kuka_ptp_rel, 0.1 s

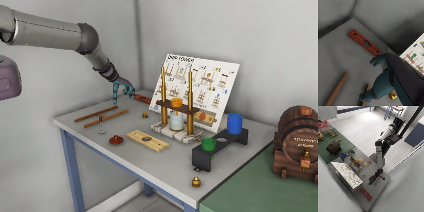R joints -12 104 68 41 57 -47 -106, 688 351 62, 0 0 -100, 100 7 0, 86, tips 15 -3 125, 24 97 125, 6 98 126, -10 40 66, -21 39 59. Torso joints 859. Base. Camera -10 -813 526, 58 73 -36, 77 -64 -4

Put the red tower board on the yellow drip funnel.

PTP_REL {A1 0.02, A2 -0.01, A3 -0.01, A4 0.05, A5 -0.02, A6 -0.01, A7 0.03}
GRIP(86.5)
SET_base({forward 24.0, left 10.9, turn_left 0.00})
